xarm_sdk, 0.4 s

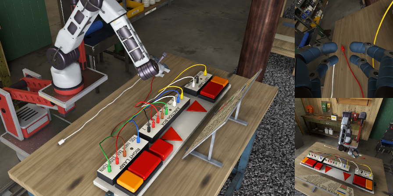R 725 254 989, -29 86 -43, 88 7 -47, 20, tips 18 -18 131, 18 18 131, -18 19 146, -18 -20 146. Base. Camera 1446 -932 1807, -45 67 -60, 83 56 1
arm.set_servo_cartesian([725.4, 254.5, 988.8, -132.3, -50.7, 54.0])
arm.set_gripper_position(132)
arm.move_thumb(18.4, -17.8, 130.7)
arm.move_index(18.4, 17.8, 130.6)
arm.move_middle(-18.4, 19.5, 146.5)
arm.move_ring(-18.4, -19.8, 146.3)
base.move(0.0, 0.0, 0.0)

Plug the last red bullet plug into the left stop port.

arm.set_servo_cartesian([658.3, 335.1, 955.6, -165.5, -73.1, 92.8])
arm.set_gripper_position(130)
arm.move_index(18.4, 17.9, 130.7)
arm.move_middle(-18.4, 19.8, 146.6)
arm.move_ring(-18.4, -19.7, 146.3)
base.move(0.0, 0.1, 0.0)
